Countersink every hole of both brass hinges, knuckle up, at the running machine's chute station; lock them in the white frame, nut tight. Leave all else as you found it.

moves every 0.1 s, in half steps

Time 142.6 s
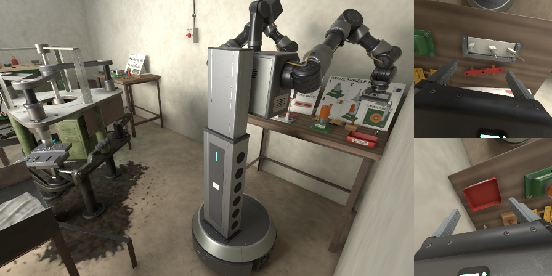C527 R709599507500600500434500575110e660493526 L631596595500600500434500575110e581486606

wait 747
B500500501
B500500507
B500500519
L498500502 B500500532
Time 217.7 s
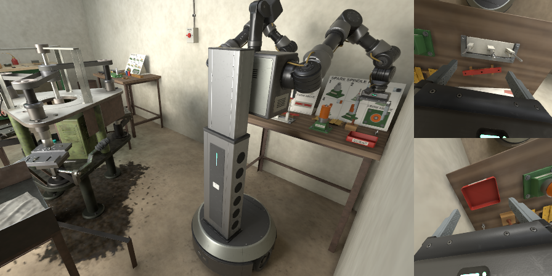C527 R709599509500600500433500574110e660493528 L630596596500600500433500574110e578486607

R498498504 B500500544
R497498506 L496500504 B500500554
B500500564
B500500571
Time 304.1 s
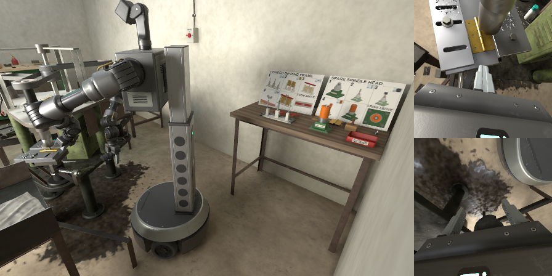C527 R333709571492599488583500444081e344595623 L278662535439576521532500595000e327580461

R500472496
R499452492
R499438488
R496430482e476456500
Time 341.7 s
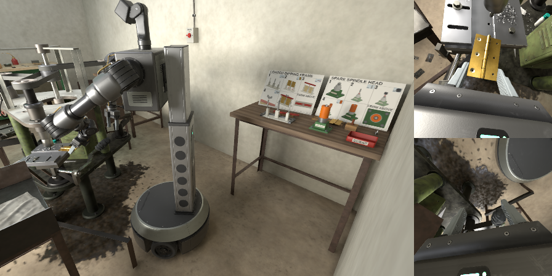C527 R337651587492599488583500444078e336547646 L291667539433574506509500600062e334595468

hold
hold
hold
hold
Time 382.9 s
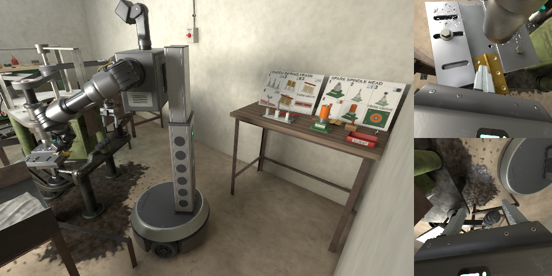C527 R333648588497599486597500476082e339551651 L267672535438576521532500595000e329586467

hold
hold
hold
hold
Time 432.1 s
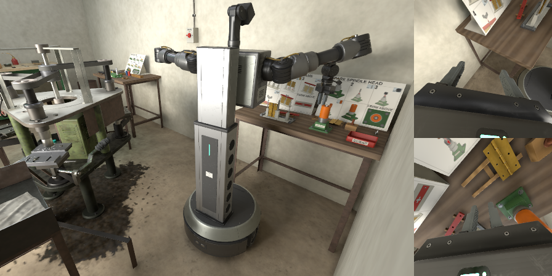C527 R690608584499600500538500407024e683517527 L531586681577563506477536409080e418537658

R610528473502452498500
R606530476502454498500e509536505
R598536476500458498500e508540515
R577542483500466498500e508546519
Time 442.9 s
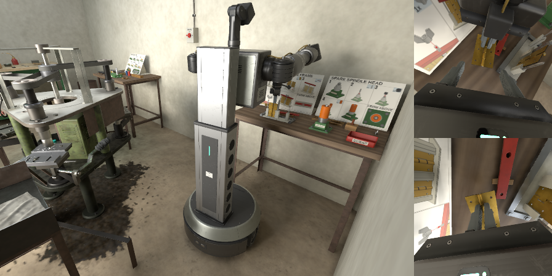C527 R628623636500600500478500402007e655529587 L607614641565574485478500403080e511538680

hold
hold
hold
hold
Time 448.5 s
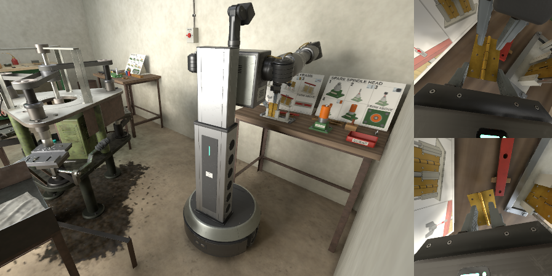C527 R627617636500600500477500403025e656525586 L616626639566574485478500402062e520548677

R474422458500504500500e499422474
R462428441500506500500e505432467 L498494500
R455434434498508500500e505442467 L492478501
R455436432498508500500e497432466 L484458504e485460508
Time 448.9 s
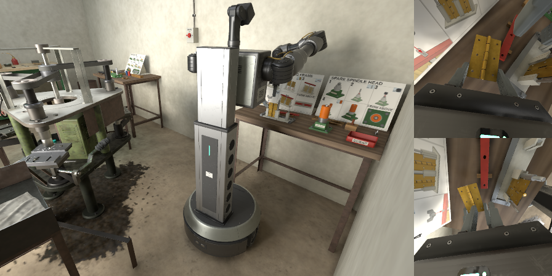C527 R621602626500600501473501404025e656511580 L616624639566574485478500402062e519547677

R458438436498508500500e495434468 L473432507
R460444440498506500500e497446470 L463412508
R467456453e500464476 L459400508
R477472468498504502500 L457400508
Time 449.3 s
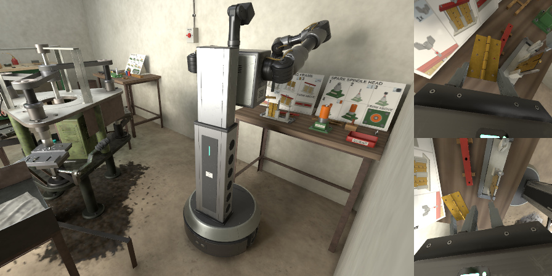C527 R613591614500600501469501405025e655500574 L609609640566574485478500402062e513534679

R489486485 L455400512
L447404517502500500500
R500500498500500500500 L434418526504500498500
L419438536508502495500
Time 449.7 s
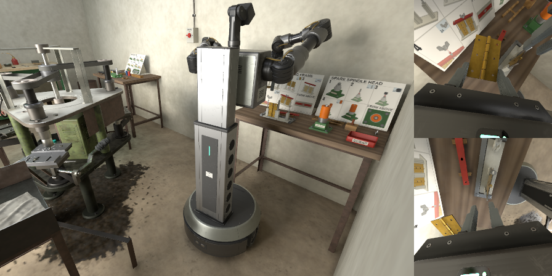C527 R612589612499600500468500405025e655499573 L599590643566574486478501402062e499521680

R498500500 L408464547512502495500e386480507
L405484551514502495500e384494503
L403496556514502495500e377510500
L403500556513502493500e369524495
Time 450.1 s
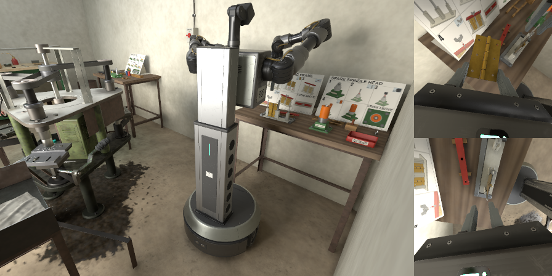C527 R612589612500600500468500405025e655499573 L580586653569572492477511403062e476519681

L403502556513502493500e366530487
L403500556513502493500e369530476
L403500556513502493500e372532466
L403500554513502493500e375532456
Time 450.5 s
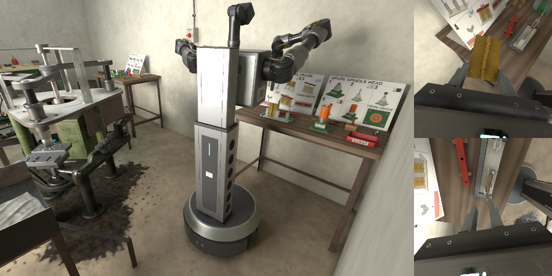C527 R612589612500600500468500405025e655499573 L561586664572569497477521405062e450525677

L403500554513500493500
L405500553514500495500
L409500553514502495500
L418500548512502495500
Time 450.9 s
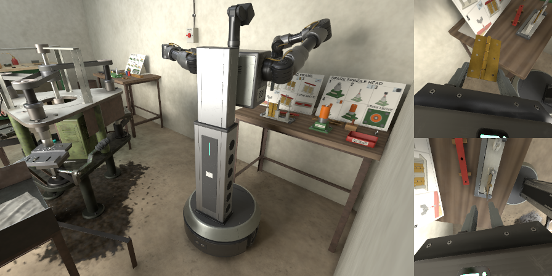C527 R612589612500600500468500405025e655499573 L541586675575566503477531408062e428533666

L435500538510500495500
L454500527506500497500
L477498512504500498500
hold
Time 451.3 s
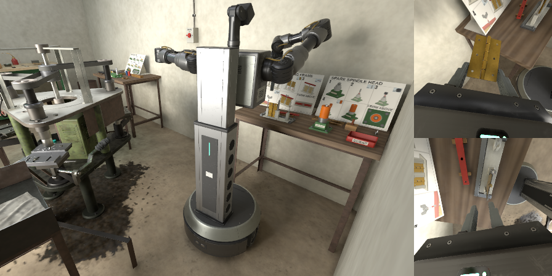C527 R612589612500600500468500405025e655499573 L531586681577564506477536409062e418537658

hold
hold
hold
hold
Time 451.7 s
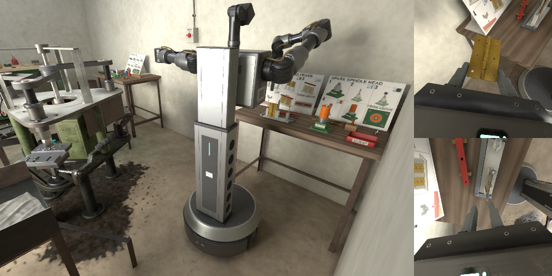C527 R612590612500600500468500405025e655499573 L531586681577564506477536409062e418537658

hold
hold
B500500502
B500500505
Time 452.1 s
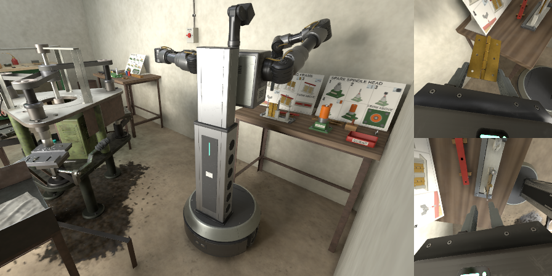C527 R612590612500600500468500405025e655499573 L531586681577564506477536409062e418537658

B500500511
B500500516
B500500522
L498500500 B500500527
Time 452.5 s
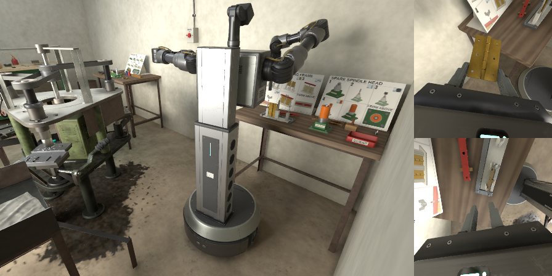C527 R609590616500600500472500404025e654499578 L525586681577564509481536409062e413537653

B500500532
B500500536
L498498498 B500500540
B500500546
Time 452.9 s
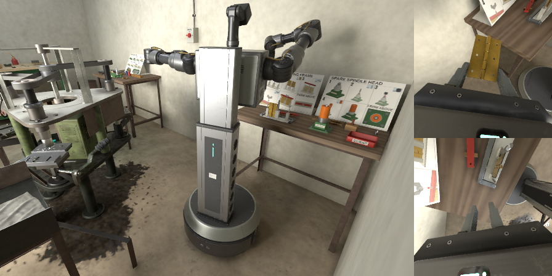C527 R600590624499600500482500402025e649499591 L510586680575564517491536407062e402537641

R498500500 B500500550
B500500555
B500500558
B500500562
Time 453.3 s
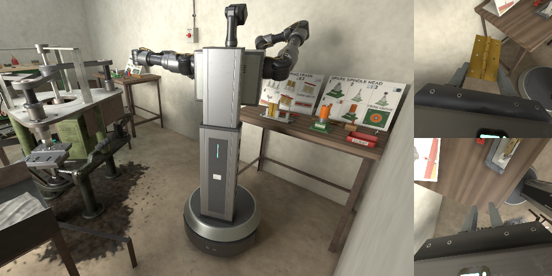C527 R586590634499600500498500400025e639499610 L488586675572564529506536407062e387538620

B500500566
L498498498 B500500571
B500500573
R498498500500498500500 B500500576
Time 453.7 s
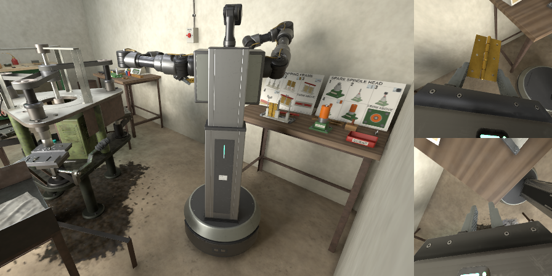C527 R566590644499600500518500402025e623499630 L462586664565564542524536410062e374538590

B500500579
B500500581
B500500582
B500500585
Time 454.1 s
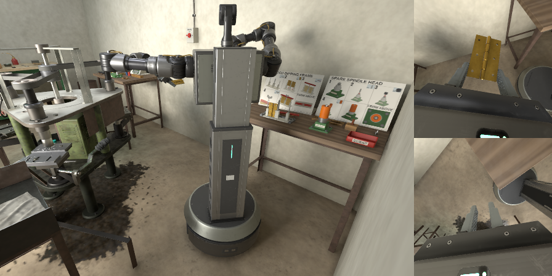C527 R540589650500600500541500409025e599499650 L434586645553564556544536418062e366538552

B500500586
B500500588
B500500589
B500500589
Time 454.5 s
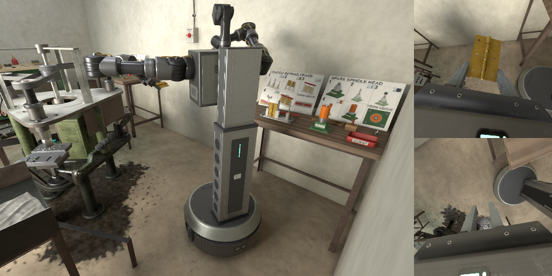C527 R515589650500600500560500420025e568499665 L413586622539564567562536430062e368538511

B500500590
B500500590
B500500590
B500500590
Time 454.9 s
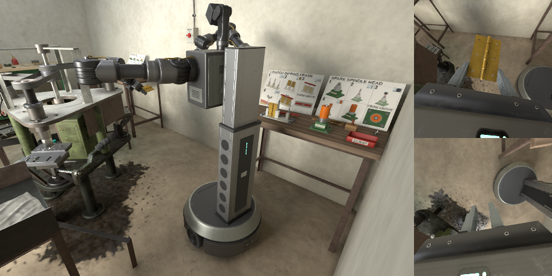C527 R483589641500600500581500441025e534499671 L394586585518564575579536451062e381538470

B500500588
B500500587
B500500586
B500500584
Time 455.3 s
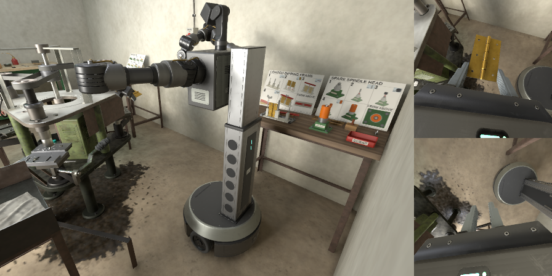C527 R459589627500600499593500464025e501499668 L387586550498564577589536473062e403538435

B500500582
B500500580
B500500577
B500500573
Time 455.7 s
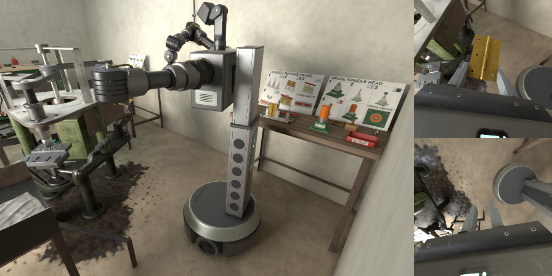C527 R440589608500600500599500486025e471499658 L388586516480563575593536494062e431538409

R502500502 B500500571
B500500568
B500500564
L500500502 B500500560
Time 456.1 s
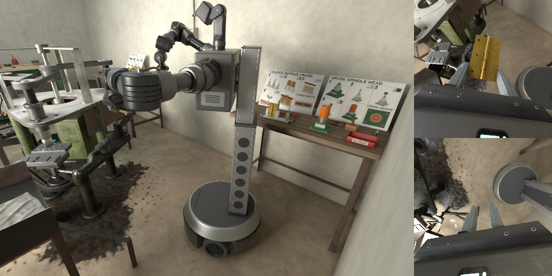C527 R429589592500600500600500504025e449499644 L394586492467564570593536511062e459538392

B500500555
B500500552
B500500548
B500500543
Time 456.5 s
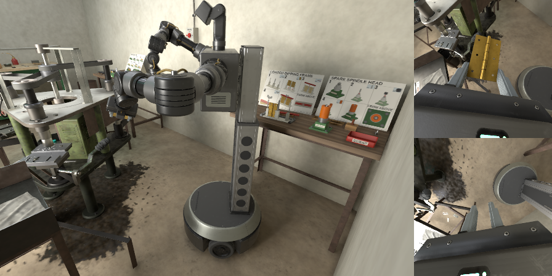C527 R422589575500600500598500520025e433499631 L403586471457564564590536525062e482538384

L500498502 B500500538
R500500502 B500500533
B500500528
R500500504 B500500523
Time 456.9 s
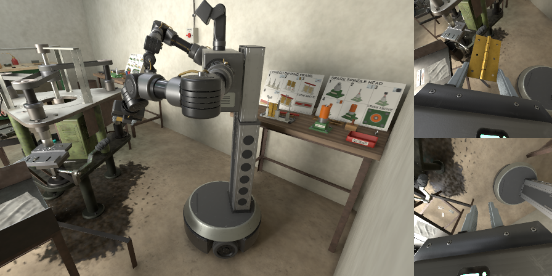C527 R419589563500600500595500531025e425499621 L412586457449564558586536536062e498538380

B500500518
R502500502500502500500 L498498502 B500500513
B500500508
R500500502 B501500503
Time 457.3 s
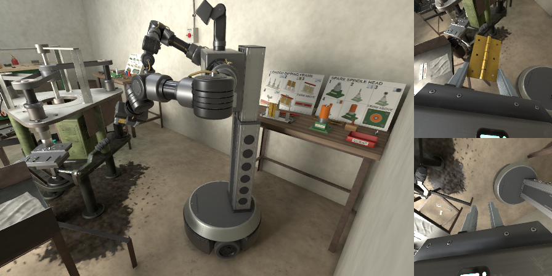C527 R418589559500600500594500534025e421499617 L415586453447564556585536539062e504537379

B507500499
B517500495
B527500493
B537500491
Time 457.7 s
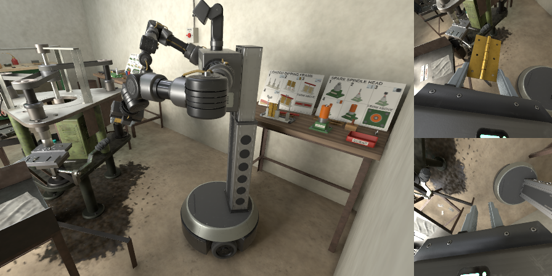C527 R413589559500600500594500534025e416499618 L409586453447563557585536539062e496537378

B547500489
B555499486
B561499485
B566499485
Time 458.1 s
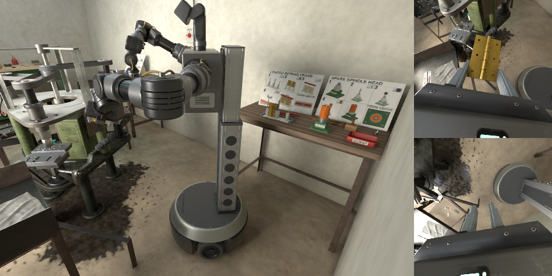C527 R391589562500600500595500530025e397499620 L384586456450563559586536535062e468537378

B569499486
B570499484
B570499485
B569499485
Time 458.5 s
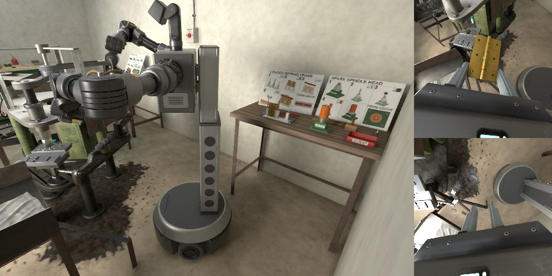C527 R363590566500600500597500526025e372499624 L351586460452564561588536532062e433537379

B564499485
B557499487
B552499489
B543500491
